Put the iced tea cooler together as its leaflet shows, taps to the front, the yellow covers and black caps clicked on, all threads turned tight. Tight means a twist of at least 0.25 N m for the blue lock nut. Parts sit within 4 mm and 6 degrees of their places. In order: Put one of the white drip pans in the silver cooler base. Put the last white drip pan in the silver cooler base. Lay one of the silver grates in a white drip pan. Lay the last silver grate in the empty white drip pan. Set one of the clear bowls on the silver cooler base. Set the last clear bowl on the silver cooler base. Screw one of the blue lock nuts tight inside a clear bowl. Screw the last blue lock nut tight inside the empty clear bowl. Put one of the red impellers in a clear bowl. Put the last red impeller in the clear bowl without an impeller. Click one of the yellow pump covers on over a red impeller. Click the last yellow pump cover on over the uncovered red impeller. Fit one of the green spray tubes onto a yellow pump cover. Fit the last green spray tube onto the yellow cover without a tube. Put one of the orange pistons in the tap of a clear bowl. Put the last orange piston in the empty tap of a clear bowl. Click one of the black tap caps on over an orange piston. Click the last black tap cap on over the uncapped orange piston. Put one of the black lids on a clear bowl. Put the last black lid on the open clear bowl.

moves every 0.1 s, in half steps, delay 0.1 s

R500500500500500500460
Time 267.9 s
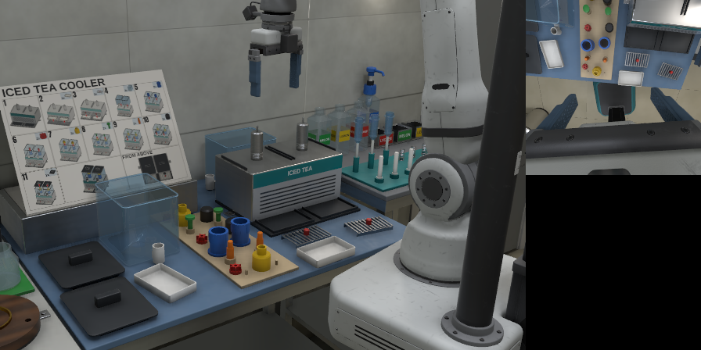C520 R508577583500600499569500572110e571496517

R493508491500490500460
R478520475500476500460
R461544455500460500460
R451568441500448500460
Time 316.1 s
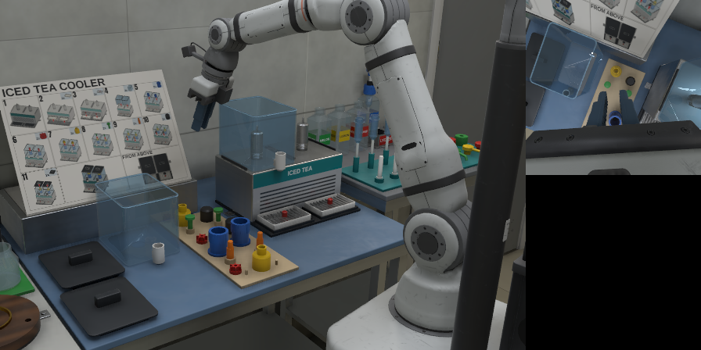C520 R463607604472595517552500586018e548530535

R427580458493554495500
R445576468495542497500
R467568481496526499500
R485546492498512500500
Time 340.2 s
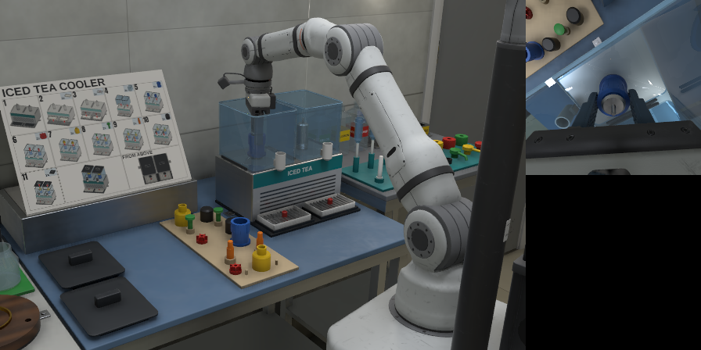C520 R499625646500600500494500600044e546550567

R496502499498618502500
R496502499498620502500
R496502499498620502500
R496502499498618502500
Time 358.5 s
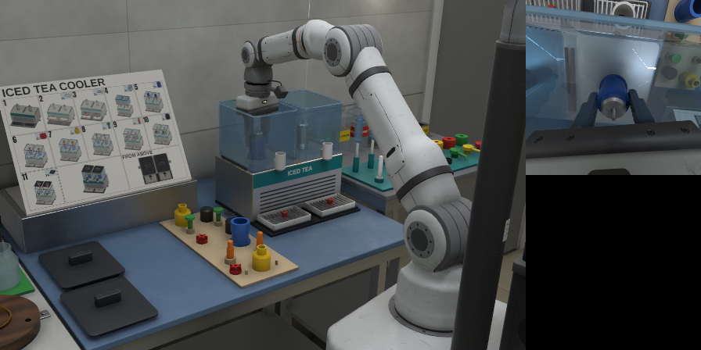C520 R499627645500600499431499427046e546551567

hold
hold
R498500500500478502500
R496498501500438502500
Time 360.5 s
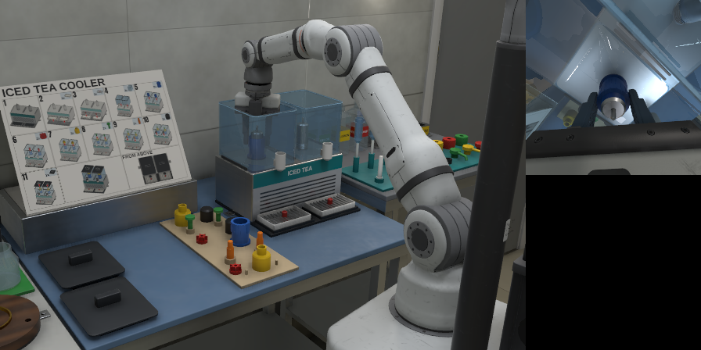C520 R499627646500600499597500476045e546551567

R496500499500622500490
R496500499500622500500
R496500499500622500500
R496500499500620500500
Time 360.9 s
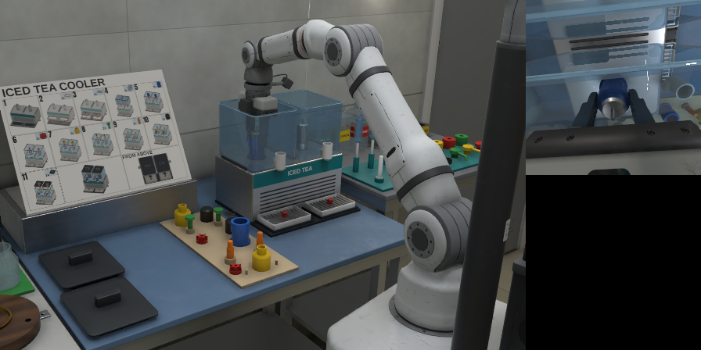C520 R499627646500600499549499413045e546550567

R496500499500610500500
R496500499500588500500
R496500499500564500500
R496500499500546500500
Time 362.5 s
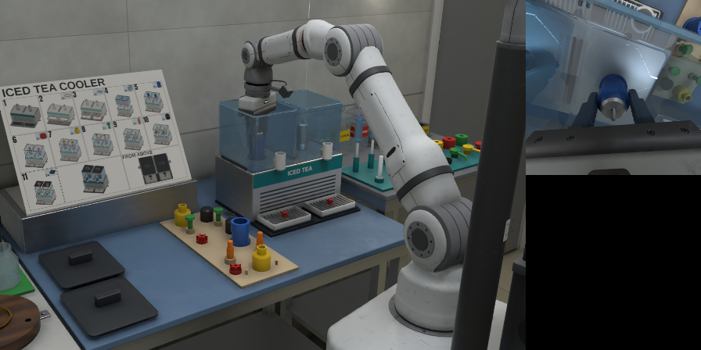C520 R499627646500600499448499415045e546550567

R496500499500530500500
R496500499500526500500
hold
hold
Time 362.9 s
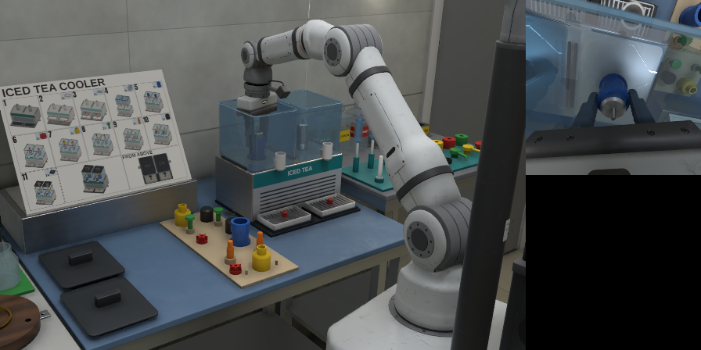C520 R499627646500600499438500421045e546551567

hold
R500500500500500500500
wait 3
R500500500500500500510
hold
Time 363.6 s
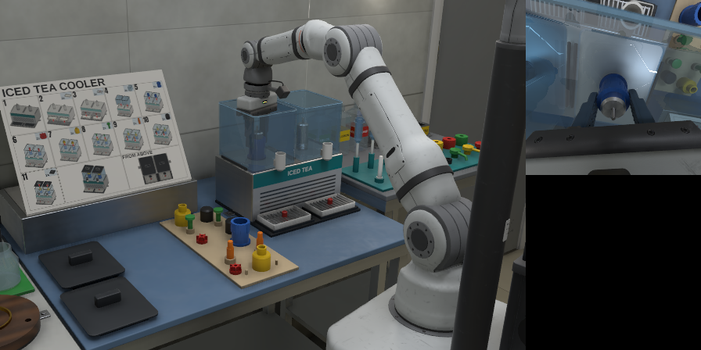C520 R499627646500600499438500422045e546551567

hold
hold
R500488498500504500500
R498464498500506502500
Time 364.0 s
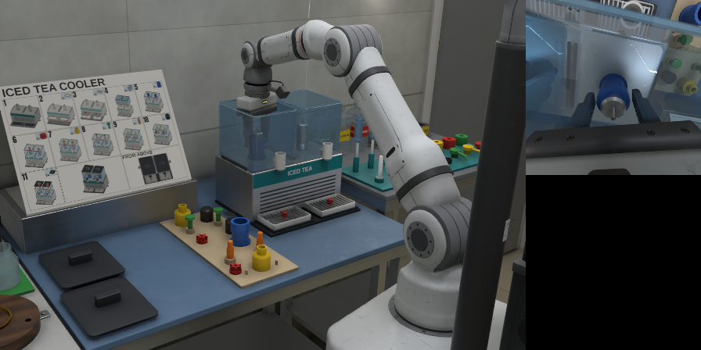C520 R499627646500600499438500422055e546551567

R498432498
R500400500
R500386498
R497390492498494500500
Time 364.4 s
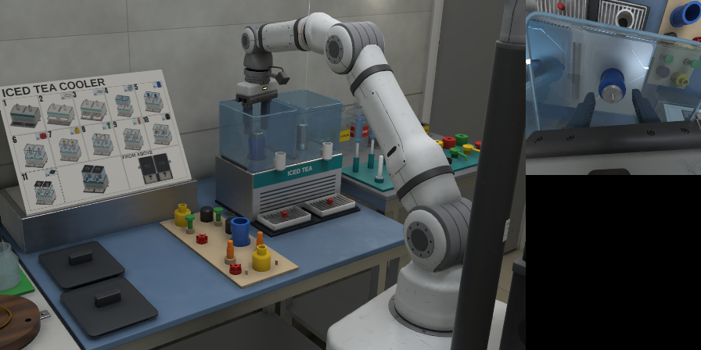C520 R498615646499600500436499423055e547549566

R489406481498480498503
R478424463500458498500
R465444443500436500500
R460468423500416500500
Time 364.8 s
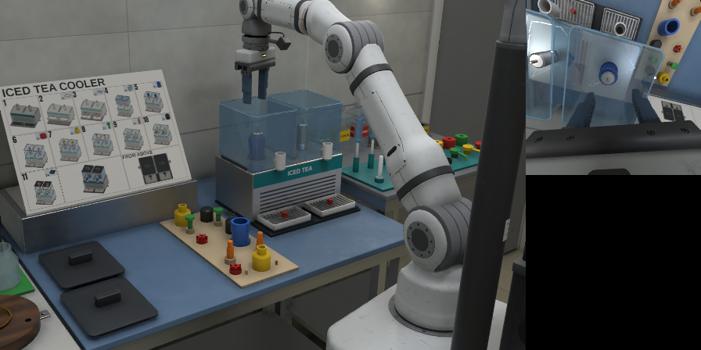C520 R496596642500600499447499415055e546548564

R461492415500404500500
R466512410500400500500
R474526409500400500500
R484540407500400500500
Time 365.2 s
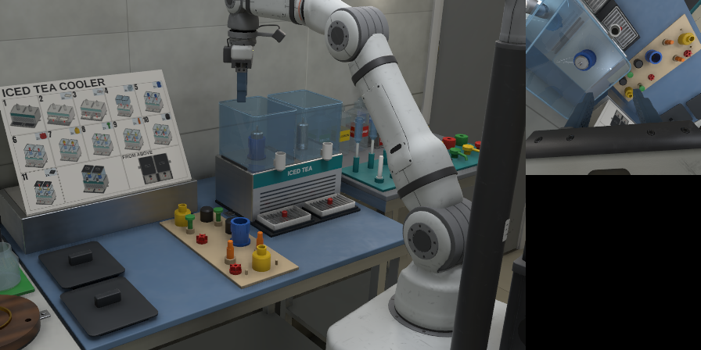C520 R489593626500600499507499400058e546539552

R492552406500398500500
R500562405500398500500
R506576408500402500500
R513590411498410500500
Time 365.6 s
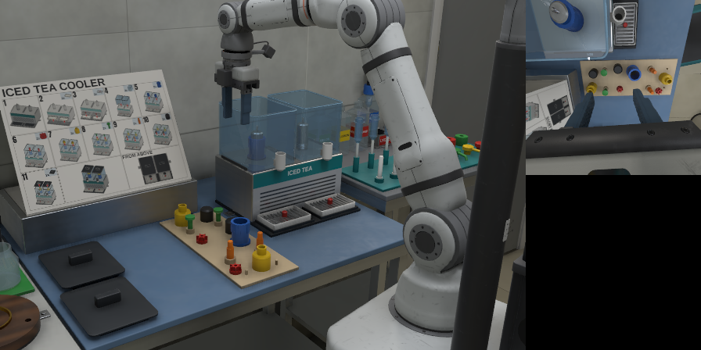C520 R487603607500600500569500428058e550531540

R515602423498422500500
R514610443500442500500
R509614464500462500500
R506618483500482500500
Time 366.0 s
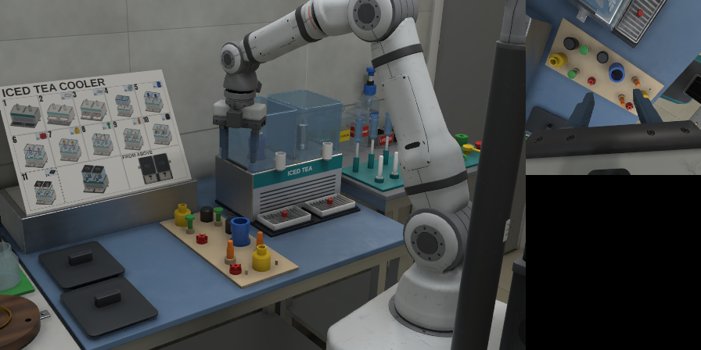C520 R489622592500600500597500474058e552528533

R503612495498494500500
R500594500
R500564500500500500500
R500530500
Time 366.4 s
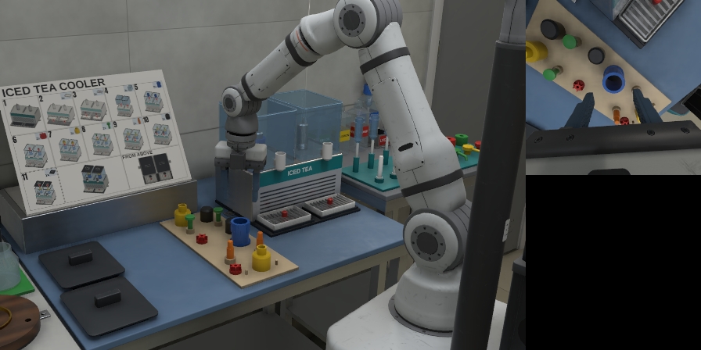C520 R490644590500600499598500482058e547532538

hold
R500500500
R500500500
hold
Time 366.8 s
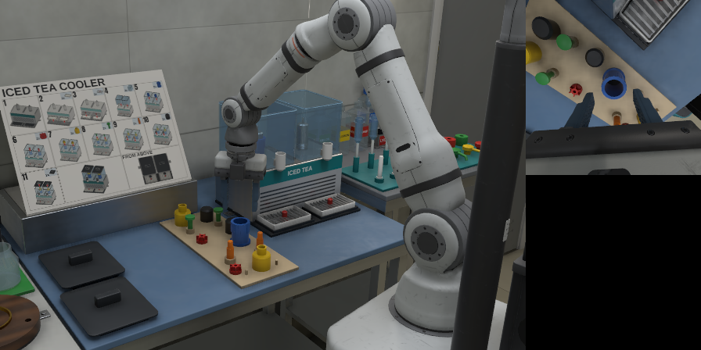C520 R490648589500600499598500483058e545533539

R500514500
R500534500
R502548498
R500546500
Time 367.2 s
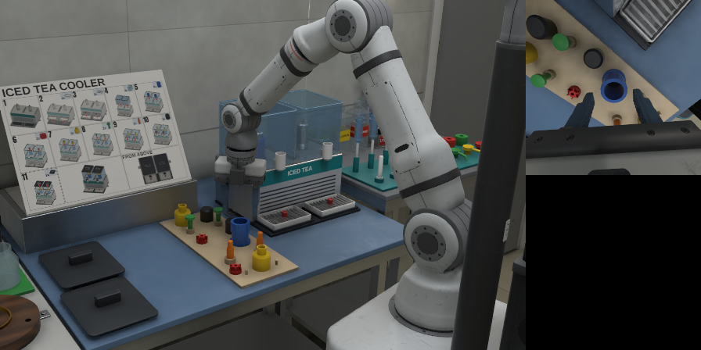C520 R490653589500600499598500483058e544534540

R502538498
R500530500
R500518500
hold
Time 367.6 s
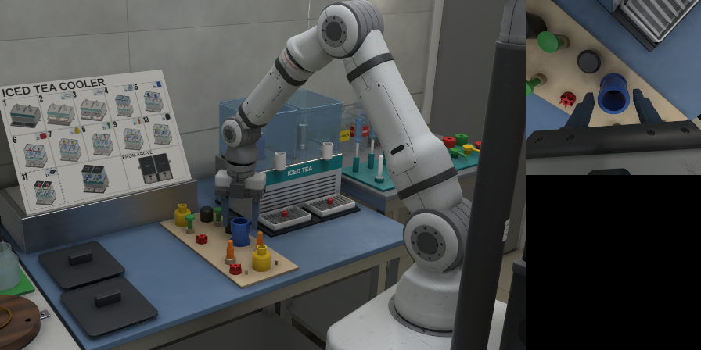C520 R490660589500600499598500483058e541537543

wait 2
R500500500500500500460
R500500500500500500460
R500500500500500500460
hold
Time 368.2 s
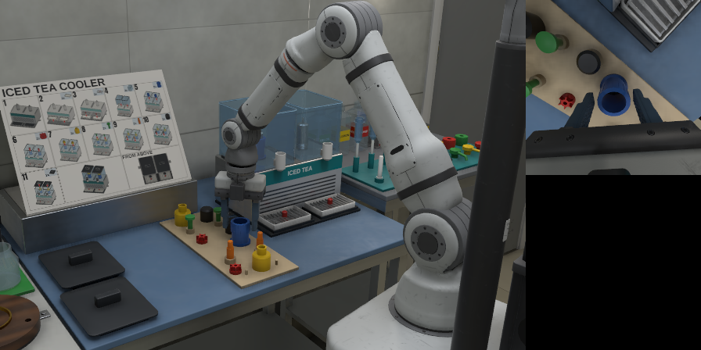C520 R490661589500600499598500483057e540537544

R500498500500500500460
R500498500500500500490
R500498500500500500490
R500500500500500500490
hold
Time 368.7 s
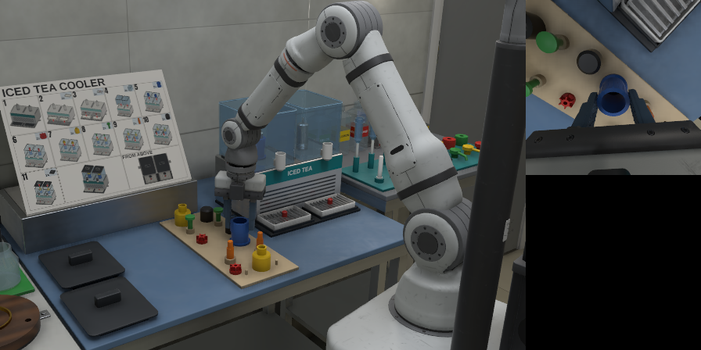C520 R490661589500600499598500483045e540537544

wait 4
R502478500
R502450500
R502414500
R500390500
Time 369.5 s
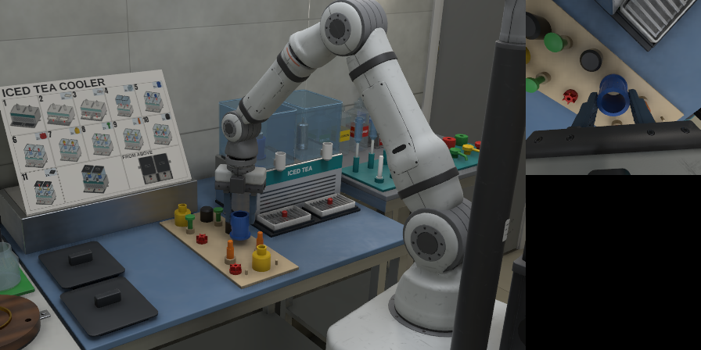C520 R491654589500600499598500483045e542536542

R500372500
R500364500
R502362498
R502366500500498500500
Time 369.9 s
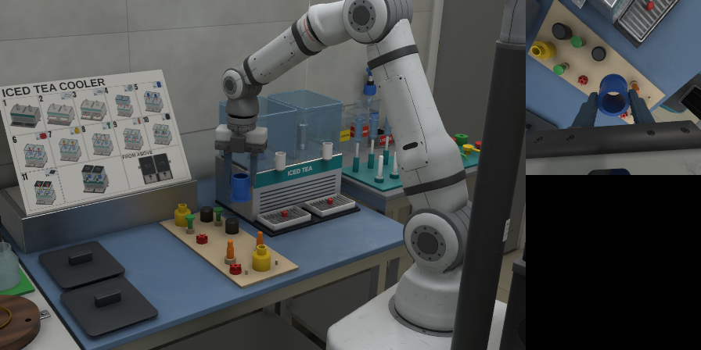C520 R490629589500600500598500483045e551529534

R509378507500490500500
R519392517500476500500
R536404537500448498500
R553410557500420498500
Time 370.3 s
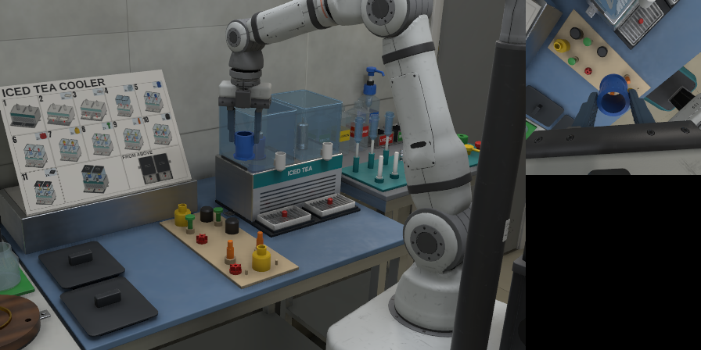C520 R493605592499600500600501494045e558525528

R563424569500404500500
R564440575500398500500
R560454576500396500500
R557464580500394498500
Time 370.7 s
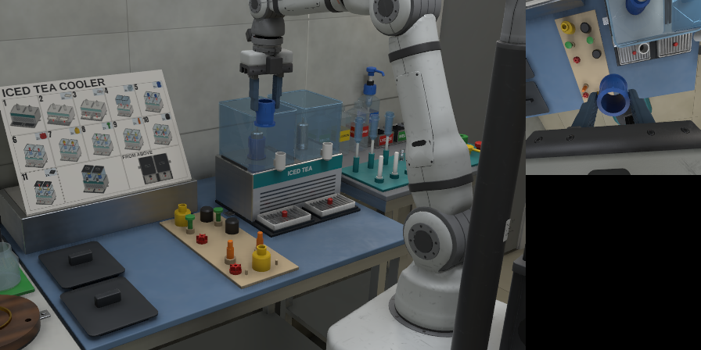C520 R505591605499600499583501556045e561525531

R555470581502394498500
R551476581502394500500
R547480582500394500500
R543486587500394500500
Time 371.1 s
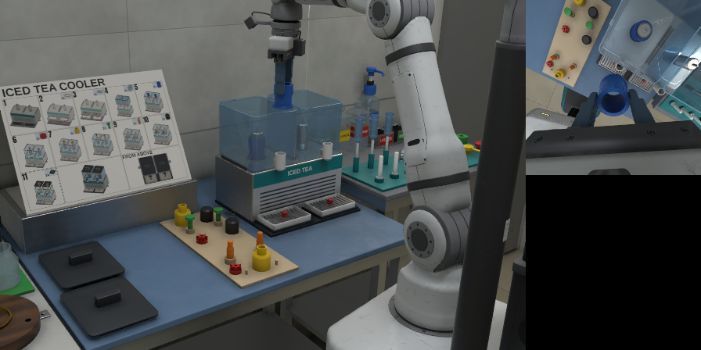C520 R515585622500600499524501597045e562528540

R540492589500394500500
R538496589502396500500
R534502590502396500500
R532508592502394500500
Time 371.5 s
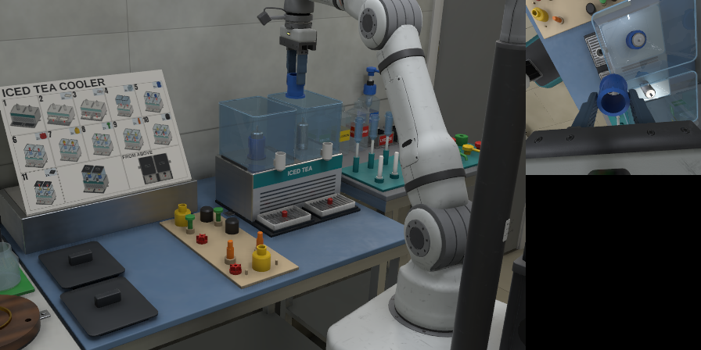C520 R523583640500600499454501589045e560535554

R528518595500394500500
R524530595500396500500
R517548588500404500500
R513564575502418500500
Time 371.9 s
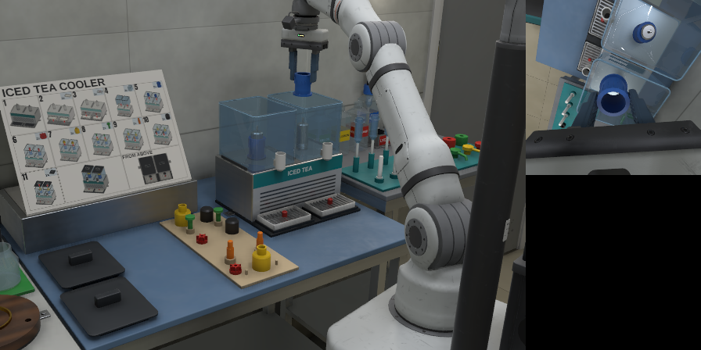C520 R528588658500600499407501537045e559549572

R507568549502446500500
R504560526502472500500
R501536508
R502514502500498500500
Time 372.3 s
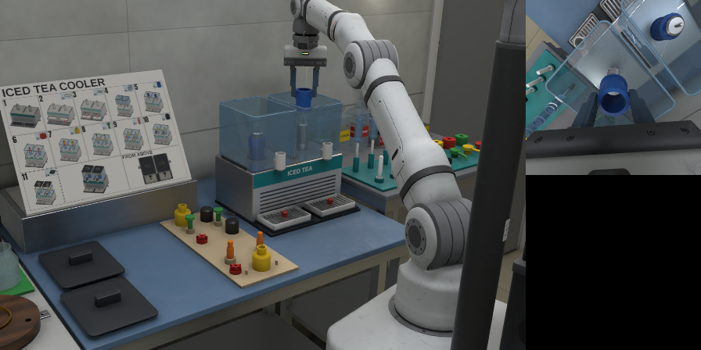C520 R530601667501600499400501504045e558560581

hold
hold
hold
R500518498
R498536498502500498500
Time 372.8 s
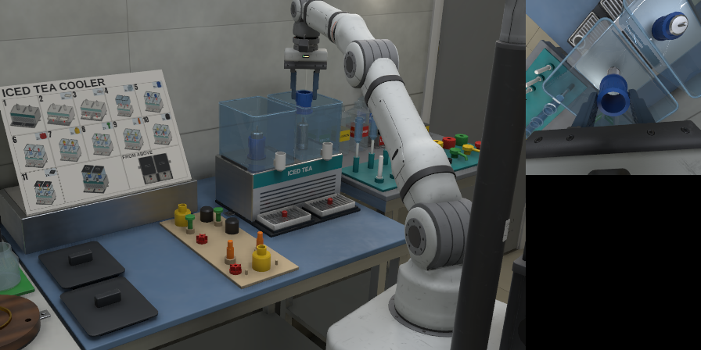C520 R530601667501600499400501504045e558559581

R498542498
R498536498
R500536500
R500542500
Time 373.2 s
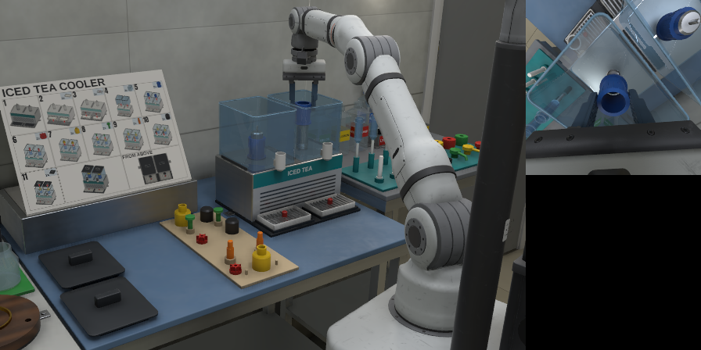C520 R530610667502600500400502504045e558557579

R500550498
R500552498
R498546498
R498540498
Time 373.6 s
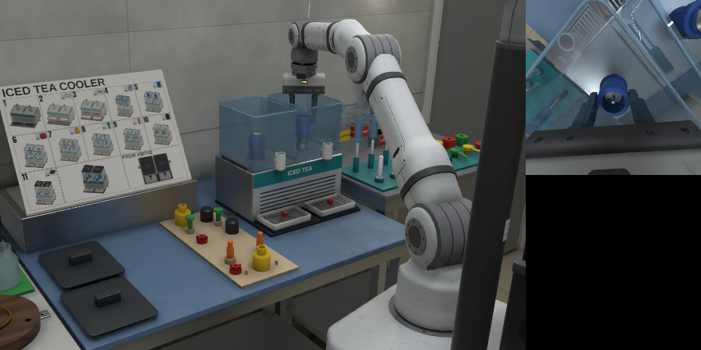C520 R530619667502600501400502504045e558557578

R498530498
R497522496
R497512496
hold
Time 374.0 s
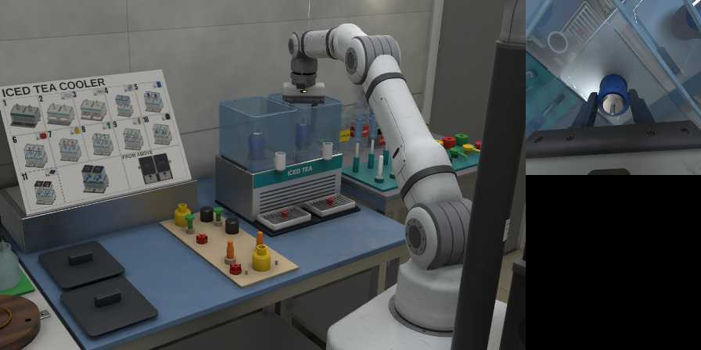C520 R530625667502600500400502504045e558557579

hold
R497502496500544500500
R497502496500588502500
R497502496500614502500
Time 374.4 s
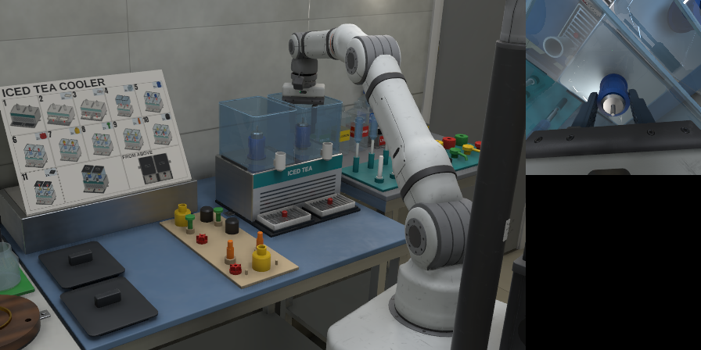C520 R530625667502600500402502522045e558557579

R497502496502618502500
R497502496502620502500
R497502496502618502500
R497502496502618502500
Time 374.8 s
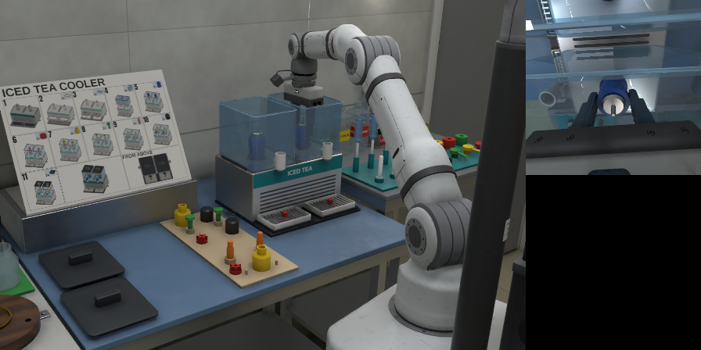C520 R530625667502600500448501585045e558557579

R497502496502618502500
R497502496502618502500
R497502496504618501500
R497502496504620501500
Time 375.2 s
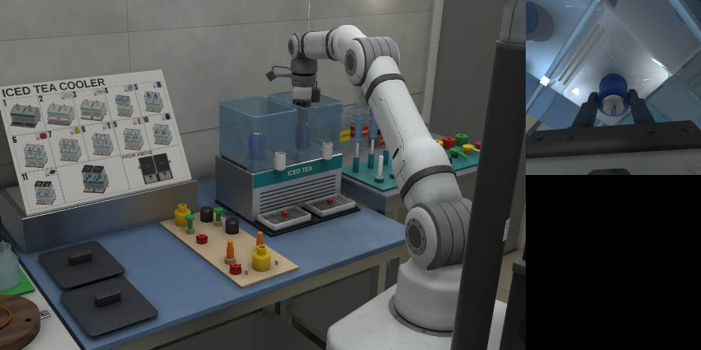C520 R530625667502600499525501597045e558558580

R497502496504620501500
R497502496504618499500
R497502496504618499500
R497502496504618499500
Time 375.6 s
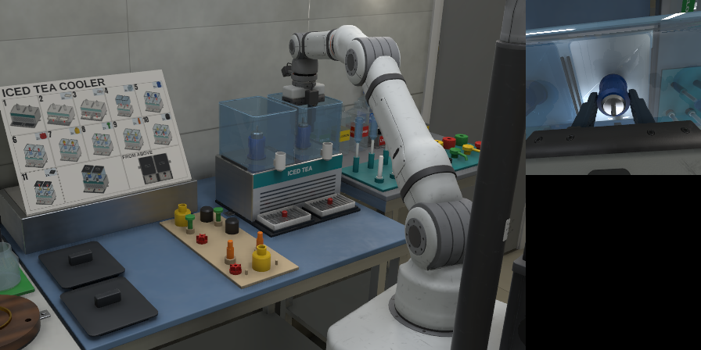C520 R530625668501600499587500549045e558558580

R497502496504618497500
R497502496504618497500
R497502496502618498500
R497502496502618498500
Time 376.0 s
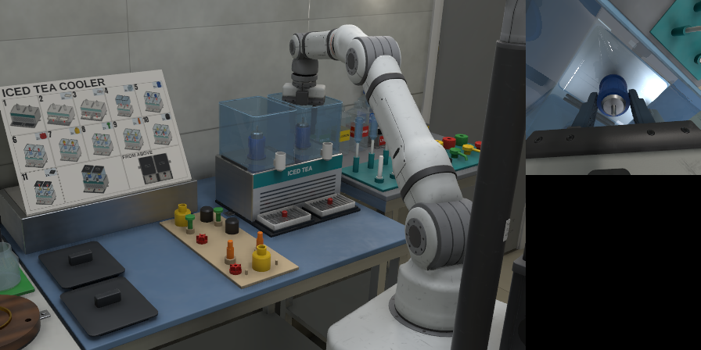C520 R530625668501600500596499471045e558558579

R497502496502618500500
R497502496502620500500
R497502496502620500500
R497502496502618500500
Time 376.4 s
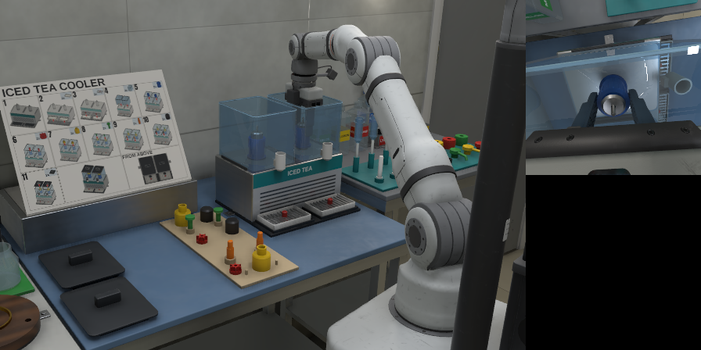C520 R530625668502600500545499411045e558558579

R497502496504618499500
R497502496504618499500
R497502496504618499500
R497502496504618499500
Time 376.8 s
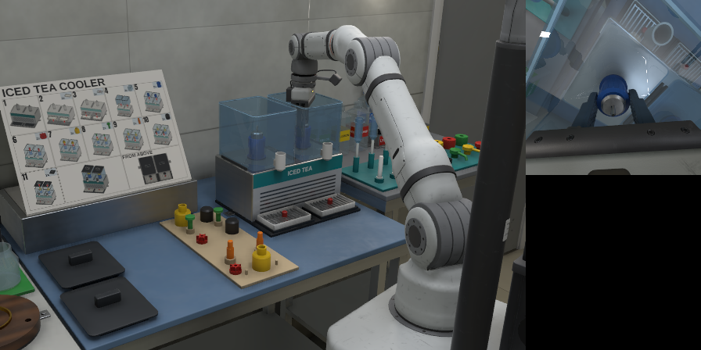C520 R530626667502600499467499406045e558558580

R497500496504612499500
R497500496504574499500
R497500496504532499500
hold
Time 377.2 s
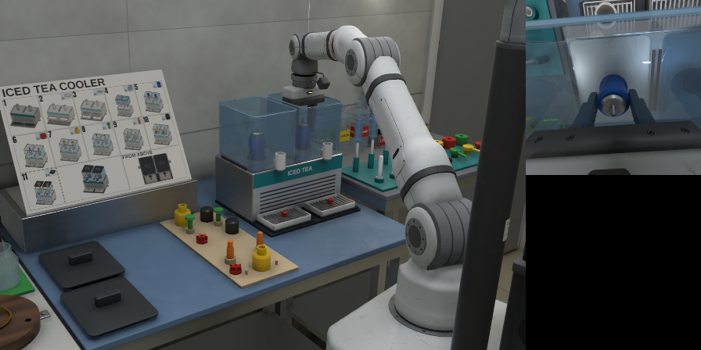C520 R530626667501600499418500442045e558558580

hold
R500498498500500500500
hold
hold
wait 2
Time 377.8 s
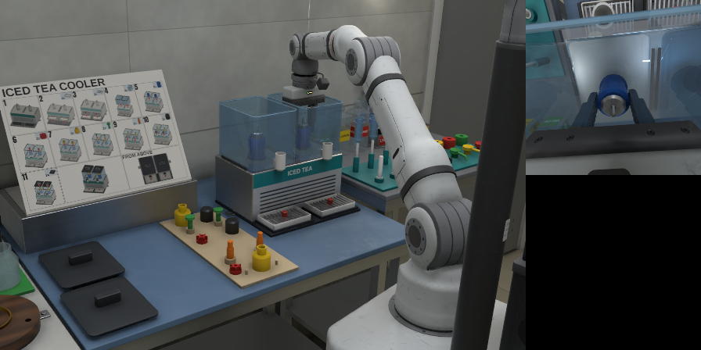C520 R530626667501600499418500443045e559558580

hold
hold
hold
R500498500500500500510
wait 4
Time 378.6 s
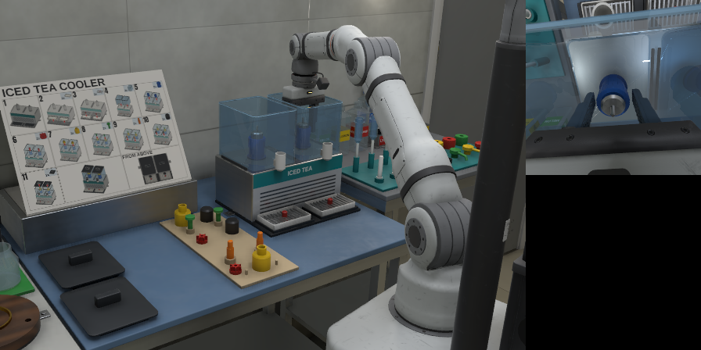C520 R530626667501600499418500443055e559558580

R500500498502472498500
R498502498502428498500
R497500496500396498500
R500500498498384500500
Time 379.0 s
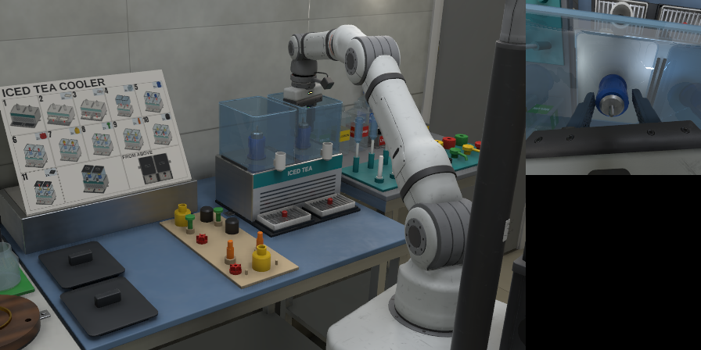C520 R530626667502600500439501421055e558558579

R500500498498382500500
R500500500498382498500
R500500500498382498500
R500500500498382498500
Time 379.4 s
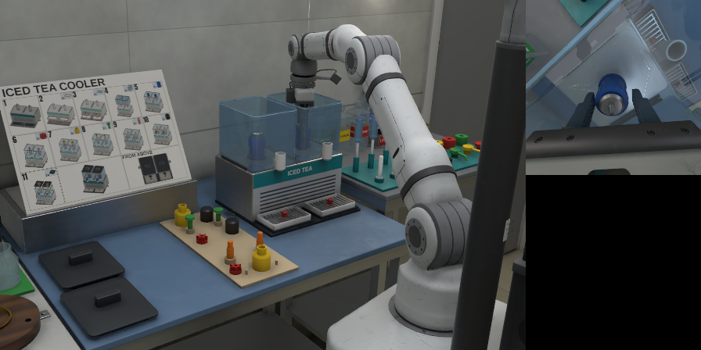C520 R530626667502600500515500401055e558557579

R502498500498382500500
R500498500498382500500
R500500500498384498500
R500500500498384498500
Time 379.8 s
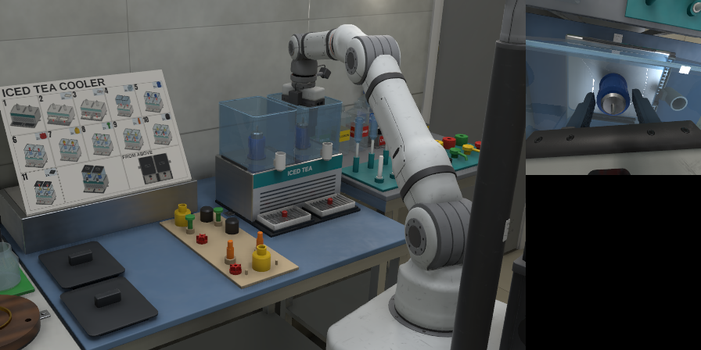C520 R530626667501600500582499443055e558557579

R500500500498382498500
R500500500498382500500
R500500500498382498500
R502498498498382498500
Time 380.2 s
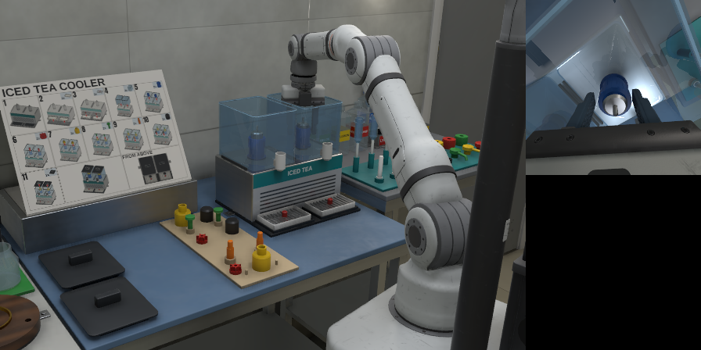C520 R529626667501600500598499520055e558557579

R500498498498382498500
R500500500498382500500
R500500500498382500500
R502500500498382498500
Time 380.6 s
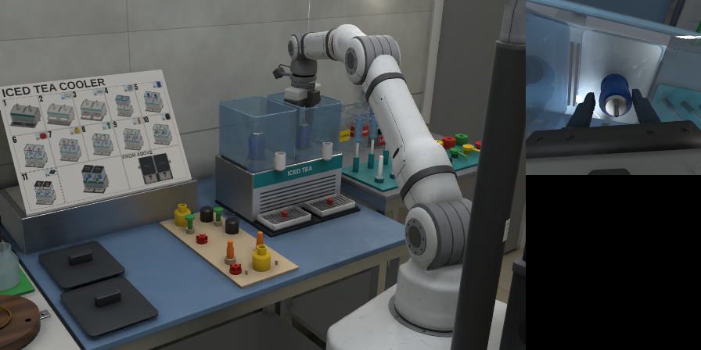C520 R529626667501600500553499585055e558557579

R500498500498384498500
R500500500498384498500
R500500500498382500500
R500500500498382500500
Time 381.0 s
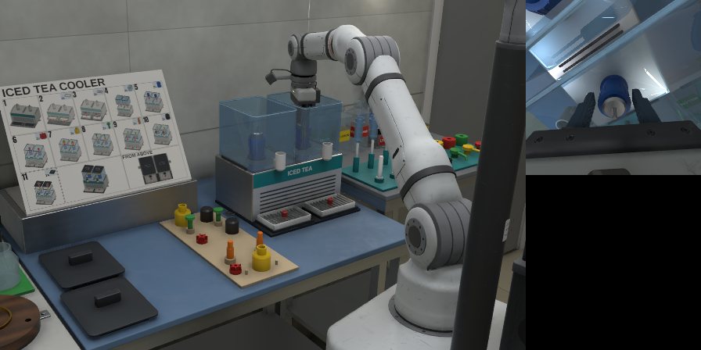C520 R530626667502600500475501597055e558558579

R500498500498382500500
R500500500498382498500
R500498500498382498500
R500500500498382500460
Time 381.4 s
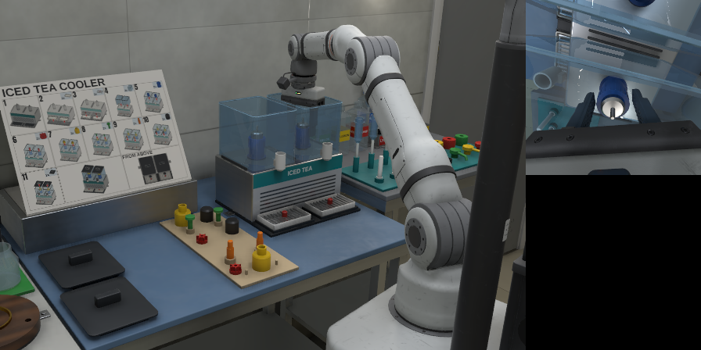C520 R530626667502600500413502549055e558558579

R500500500498408500460
R502500500500448500460
R500498500502510500460
R498498500502568500490
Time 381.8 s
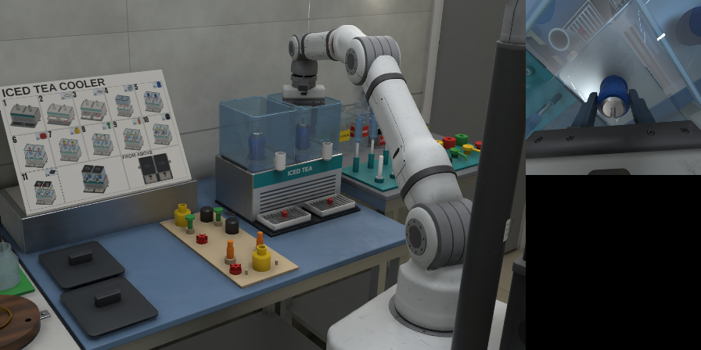C520 R530626667502600500400502498045e558558579

R498498500502606502490
R498498500504618501490
R498498500504620499500
R500498500502620500500
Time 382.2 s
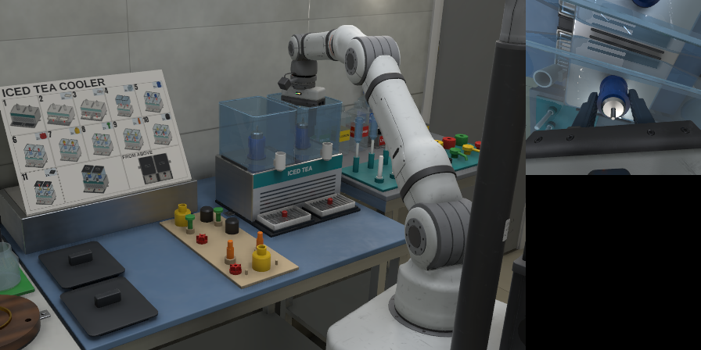C520 R530626667502600500422502563045e558558579

R500498500502620502500
R500498498504618501500
R500500498504618501500
R502498498504618499500
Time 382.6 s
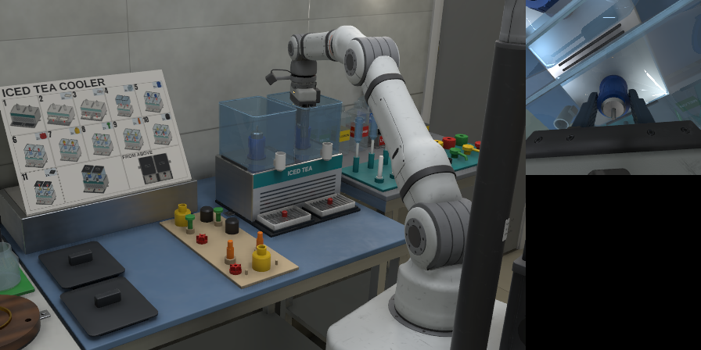C520 R530626667502600499493501600044e558558580

R501498496504620499500
R501498496504620499500
R501498496504620499500
R499498494504618499500
